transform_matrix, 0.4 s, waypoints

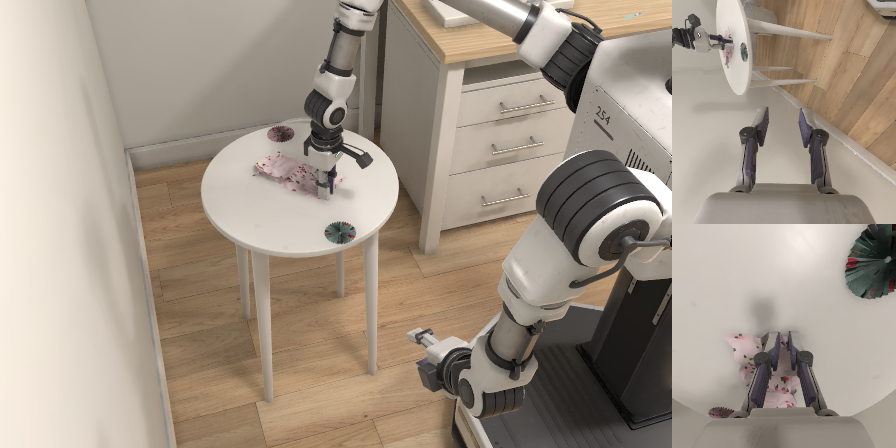R 486 -436 636, 0 0 -100, 70 72 0, 13. L 483 91 736, 7 -78 -62, -14 61 -78, 40. Camera 813 688 1662, -21 -69 -70, -96 30 0
right matrix: -0.716 0.698 0.000 0.486 0.698 0.716 -0.002 -0.436 -0.002 -0.001 -1.000 0.636; gripper: 0.013
left matrix: -0.987 -0.143 0.072 0.483 -0.146 0.611 -0.778 0.091 0.068 -0.779 -0.624 0.736; gripper: 0.040

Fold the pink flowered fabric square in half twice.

right matrix: -0.716 0.698 -0.002 0.484 0.698 0.716 -0.001 -0.437 0.000 -0.002 -1.000 0.642; gripper: 0.016
left matrix: -0.987 -0.144 0.072 0.484 -0.145 0.611 -0.778 0.091 0.068 -0.778 -0.624 0.736
